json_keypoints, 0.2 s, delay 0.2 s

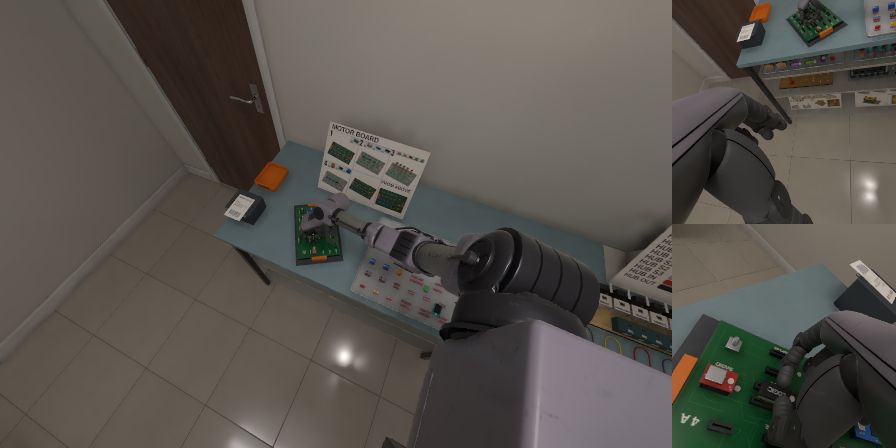R 473 -428 38, -8 6 -100, 93 36 -5, 2, tips 15 33 109, 22 56 110, 5 45 63, -12 43 56, -28 40 51. L 346 279 370, -23 8 -97, -55 81 20, 96, tips 15 12 123, 26 -105 124, 5 -106 125, -16 -106 122, -40 -102 103. Base. Head -64 60. Camera 189 -60 936, 22 -45 -87, -90 -44 0
{"right": {"points": [482.1, -435.1, 157.9, 462.7, -432.0, 39.0, 483.4, -423.9, 37.9], "thumb": [15.1, 33.5, 109.2], "index": [21.7, 56.1, 110.1], "middle": [5.0, 45.4, 62.9], "ring": [-11.8, 42.8, 55.7], "little": [-27.8, 40.3, 50.8]}, "left": {"points": [374.0, 270.0, 486.0, 314.3, 326.6, 381.2, 377.8, 232.3, 358.3], "thumb": [15.1, 12.0, 123.1], "index": [25.9, -105.5, 124.4], "middle": [5.0, -106.2, 125.3], "ring": [-16.1, -106.3, 121.7], "little": [-39.7, -102.0, 103.2]}, "base": [0.0, 0.0, 0.000], "head": [-1.118, 1.049]}

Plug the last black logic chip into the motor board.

{"right": {"points": [480.4, -433.4, 153.9, 464.8, -433.2, 34.5, 483.4, -426.0, 33.7], "thumb": [19.1, 54.8, 96.9], "index": [20.7, 36.6, 95.6], "middle": [5.0, 45.4, 62.8], "ring": [-11.7, 42.8, 55.6], "little": [-27.5, 40.4, 50.7]}, "left": {"points": [374.1, 270.2, 486.1, 314.3, 326.7, 381.2, 377.9, 232.4, 358.3], "thumb": [15.0, 12.0, 123.1]}, "base": [0.1, 0.0, 0.000]}
